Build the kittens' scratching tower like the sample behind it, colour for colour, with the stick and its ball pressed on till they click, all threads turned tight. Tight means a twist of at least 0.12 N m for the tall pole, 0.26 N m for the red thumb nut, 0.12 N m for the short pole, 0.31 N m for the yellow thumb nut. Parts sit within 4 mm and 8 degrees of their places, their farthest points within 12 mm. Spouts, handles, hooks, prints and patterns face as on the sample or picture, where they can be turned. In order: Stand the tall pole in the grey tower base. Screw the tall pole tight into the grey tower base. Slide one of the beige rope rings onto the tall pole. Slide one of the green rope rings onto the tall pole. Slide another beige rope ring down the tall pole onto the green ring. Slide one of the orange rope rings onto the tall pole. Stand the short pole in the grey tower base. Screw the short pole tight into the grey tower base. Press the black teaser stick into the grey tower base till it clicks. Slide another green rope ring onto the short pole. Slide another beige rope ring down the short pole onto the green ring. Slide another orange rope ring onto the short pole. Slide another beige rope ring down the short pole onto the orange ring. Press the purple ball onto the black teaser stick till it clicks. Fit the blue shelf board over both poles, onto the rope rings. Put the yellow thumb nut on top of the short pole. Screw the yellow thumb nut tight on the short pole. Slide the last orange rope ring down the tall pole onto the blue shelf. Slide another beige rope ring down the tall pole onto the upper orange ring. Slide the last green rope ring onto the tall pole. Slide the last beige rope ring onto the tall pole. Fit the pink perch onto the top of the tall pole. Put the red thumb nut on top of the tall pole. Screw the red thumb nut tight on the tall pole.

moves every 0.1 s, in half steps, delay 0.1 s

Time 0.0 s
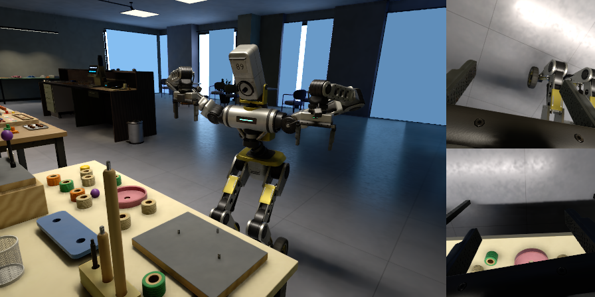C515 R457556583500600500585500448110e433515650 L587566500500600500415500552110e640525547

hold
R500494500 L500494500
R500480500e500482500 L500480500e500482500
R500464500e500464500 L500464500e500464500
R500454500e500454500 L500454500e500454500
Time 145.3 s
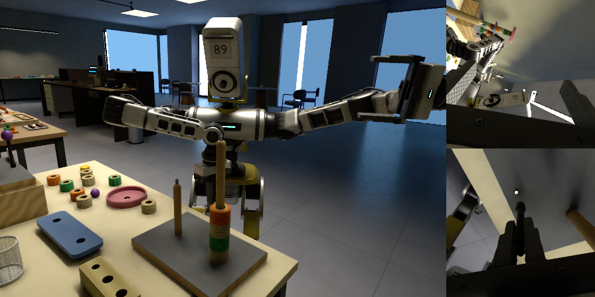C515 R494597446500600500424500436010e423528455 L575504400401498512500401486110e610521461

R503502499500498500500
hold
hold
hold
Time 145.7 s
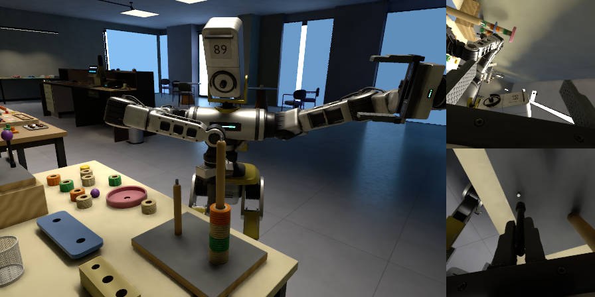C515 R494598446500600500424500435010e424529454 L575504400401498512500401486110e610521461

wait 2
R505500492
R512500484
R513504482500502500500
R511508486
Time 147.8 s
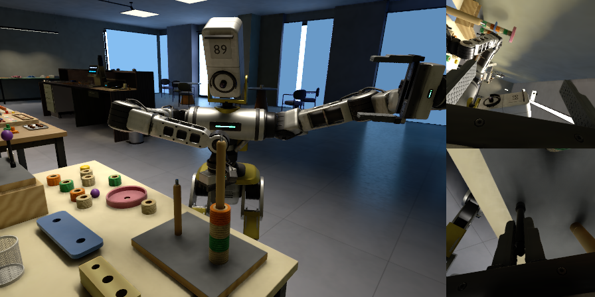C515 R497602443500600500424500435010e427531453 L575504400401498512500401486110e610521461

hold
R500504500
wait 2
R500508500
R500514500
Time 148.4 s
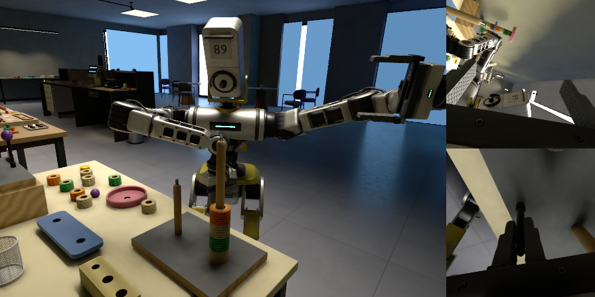C515 R497603443500600500424500435010e428532452 L575504400401498512500401486110e610521461

R500518500
R500522500
R500522500
R500526500
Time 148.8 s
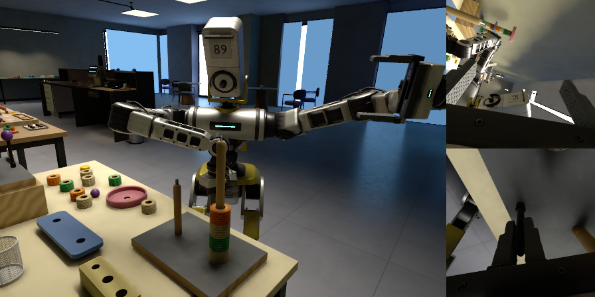C515 R497604443500600500424500435010e428533452 L575504400401498512500401486110e610521461

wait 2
R500522500
R500516500
R500510500
R500504500
R500500500
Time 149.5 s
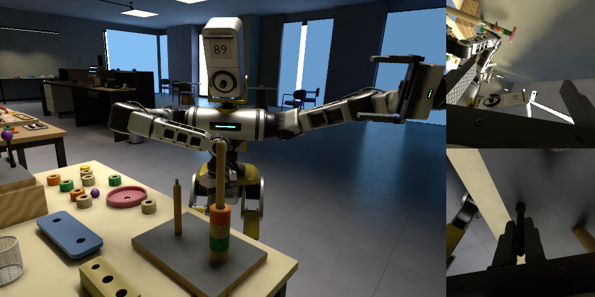C515 R497604443500600500424500435010e428533452 L575504400401498512500401486110e610521461

R500496500
hold
hold
R500496500500500500525
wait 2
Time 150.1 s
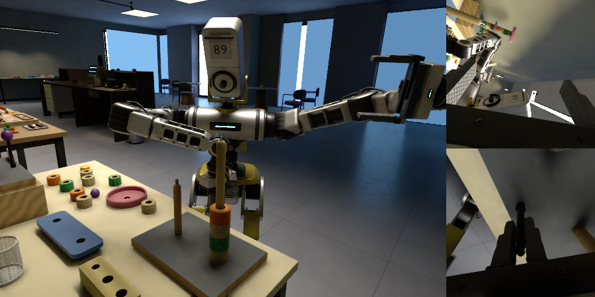C515 R497604443500600500424500435028e428533452 L575504400401498512500401486110e610521461

hold
R499496502
R494484506
R491464511
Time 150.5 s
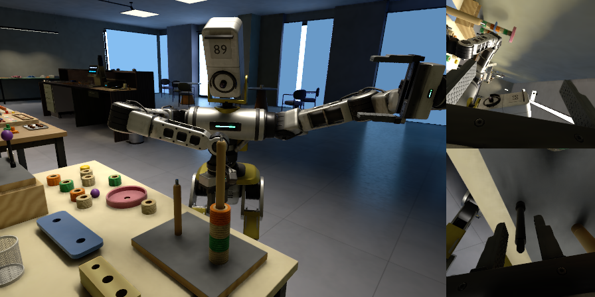C515 R497602443500600500424500435035e427531453 L575504400401498512500401486110e610521461

R488444519
R501430522
R527424522
R554434520502500501540e546458498
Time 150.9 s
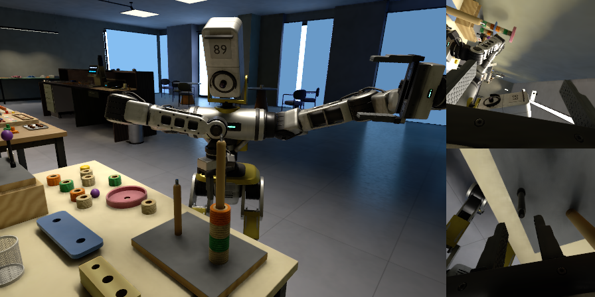C515 R496590447500600499424500436035e425526455 L575504400401498512500401486110e610521461

R570454520502500501540
R574476521500500500540
R569494518500500500510
R555504514
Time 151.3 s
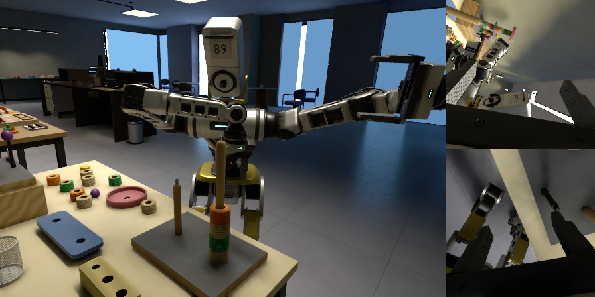C515 R513582451499600500424499435078e441519453 L575504400401498512500401486110e610521461

R537506509
R520504506
hold
R502502501
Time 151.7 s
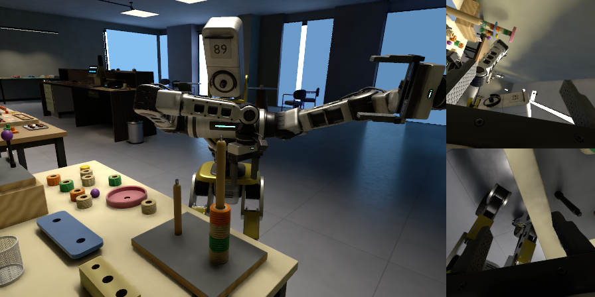C515 R518582453499600500424500436078e446520453 L575504400401498512500401486110e610521461

hold
hold
B500500496
B500500485
B500500469
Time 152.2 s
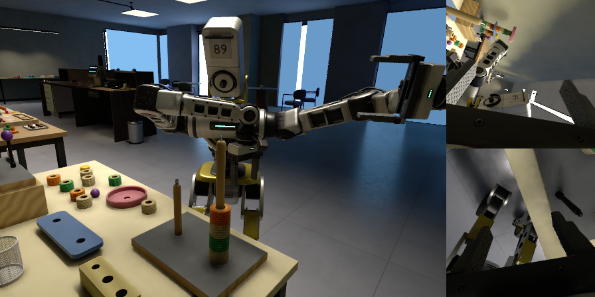C515 R518583453500600500423500436078e446520453 L574504400401498513500401486110e610521460

R498500499 L497500498 B500500454
B500500442
R498500499 B500500434
L497500501 B500500430
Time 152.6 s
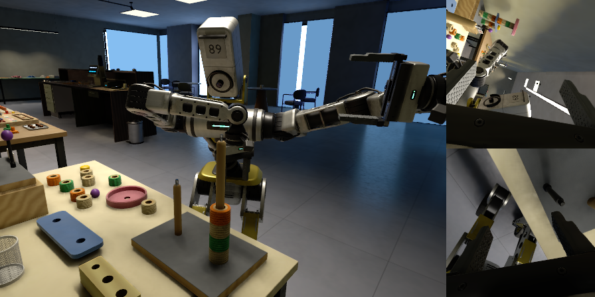C515 R508583452500600500416500446078e437520461 L557504392403498525498401486110e600521448

B500500431
B500500437
B500500446
L503500499 B500500458
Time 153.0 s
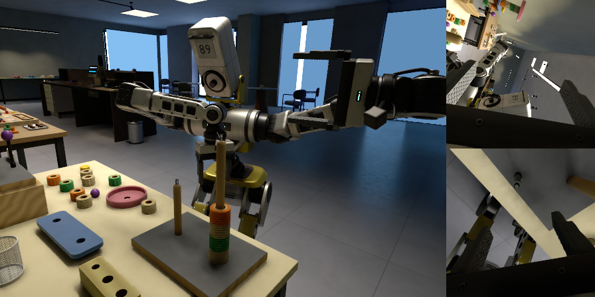C515 R491583453500600500406500466078e423520480 L525504384411498546495401487110e578521428

B500500472
L503500499
L504500500
hold
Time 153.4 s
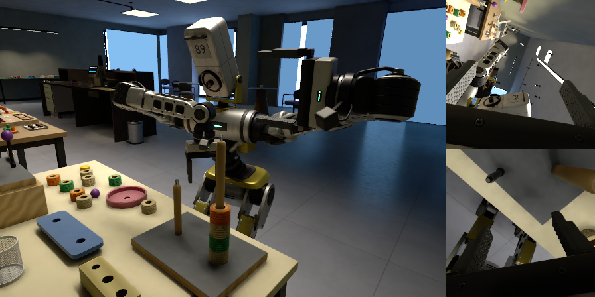C515 R486583455500600500404500473078e421520484 L515504383415498552494401487110e573521424

hold
R500500500
hold
hold
R488502504498500499500 L500500500
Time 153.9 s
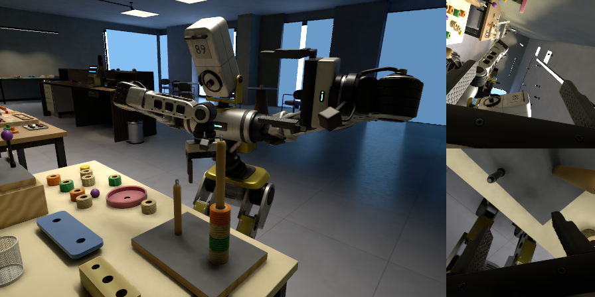C515 R486583455500600500404500472078e421520484 L516504383414498552494401487110e573521424

R473506509497498498500
R452510517492498497500
R431514523490498496500
R414516528488498497500
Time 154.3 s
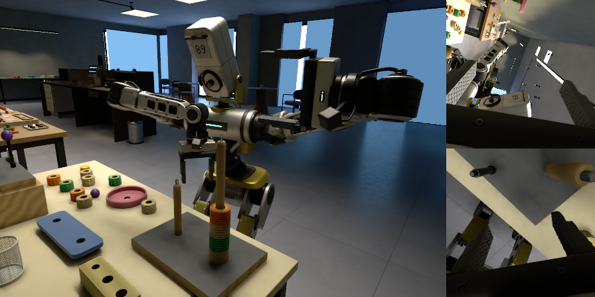C515 R479584457501600496404500471078e414520487 L516504383414498552494401487110e573521424

R404518532486496496500
R401518532484496495500
R401520532484496495500
R403520533486496496500
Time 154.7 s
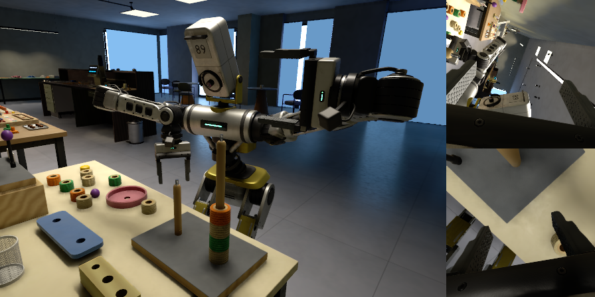C515 R455589465506598484405500468078e390526510 L516504383414498552494401487110e573521424

R401518532486496496500e438532624
R401518532487496494500
R400518534486496496500
R404518536486498496500
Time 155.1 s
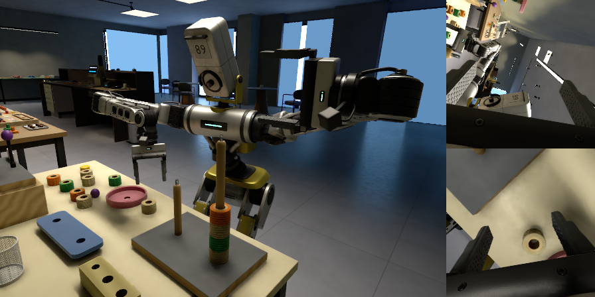C515 R434593472510596474406501465078e379535538 L516504383415498552494401487110e573521424

R407518538486498496500
R412518546486496496500
R418518552486496496500
R423518558487496494500
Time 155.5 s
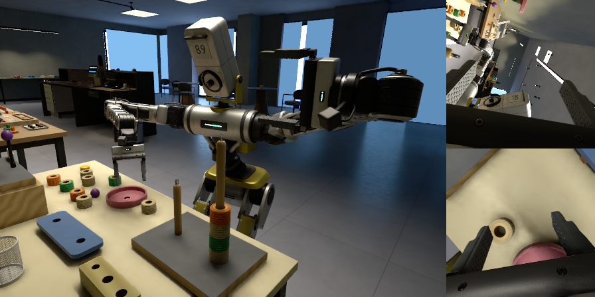C515 R418596480514593465407500463078e379542561 L516504383415498552494401487110e573521424

R430518562485496493500
R435518570484496495500
R440518576486496496500e574530604
R448518583487496494500e580532591
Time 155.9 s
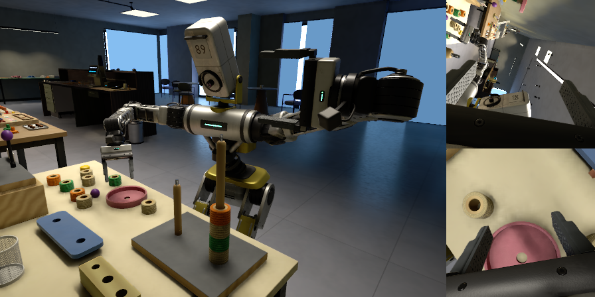C515 R401600496520587454408500460078e395551593 L516504383415498552494401487110e573521424

R453518586487496494500e581528577
R454518592487496494500e584524570
R457518594487496494500e579524555
R457516594485496493500e566522537
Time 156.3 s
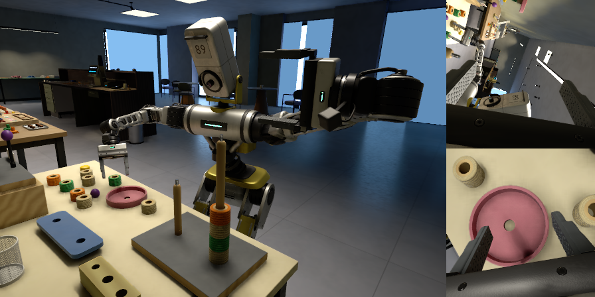C515 R392604513525581447409501458078e408555606 L516504383414498552494401487110e573521424

R457518594485494493500e556520528
R457518594487494494500e541522517
R458518592487496494500
R460516590487496494500
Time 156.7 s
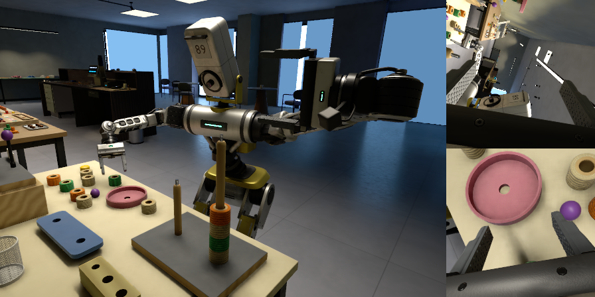C515 R382608536531572439411501455078e422561613 L516504383414498552494401487110e573521424

R459516588487496494500
R464514576489496495500
R472512560492496497500e490510494
R482508540494498498500e492510495
